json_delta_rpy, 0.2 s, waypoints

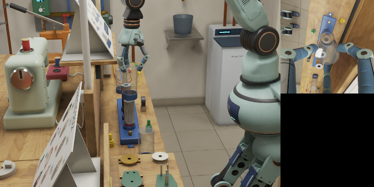R 509 122 255, 6 2 -100, 96 -26 5, 51, tips 0 -34 146, 29 16 146, -30 17 146. Base. Camera 603 1614 747, -8 -93 -37, -100 9 -2

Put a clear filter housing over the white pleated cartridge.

{"arm": {"position": {"x": 4.6, "y": -13.7, "z": -6.0}, "rotation": {"roll": -0.3, "pitch": 0.1, "yaw": 0.0}, "grip": 0.26, "thumb": {"thumb_x": 0.0, "thumb_y": 18.8, "thumb_z": -6.5}, "index": {"index_x": -22.6, "index_y": -12.4, "index_z": -9.4}, "middle": {"middle_x": 22.4, "middle_y": -14.5, "middle_z": -10.0}}, "base": {"forward": -0.1, "left": 0.1, "turn_left": 0.0}}
